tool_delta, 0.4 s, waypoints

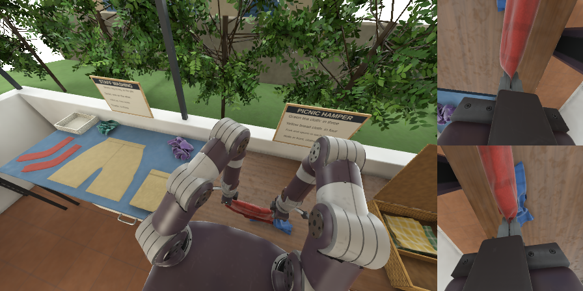R 284 777 229, 0 100 0, 29 0 96, 6. L 48 776 296, 1 100 0, -29 0 -96, 7. Base. Head 15 48. Camera 960, 0 75 67, 100 0 0

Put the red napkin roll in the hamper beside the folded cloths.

R500500500500500500499 L500500500500500500499 B499491500
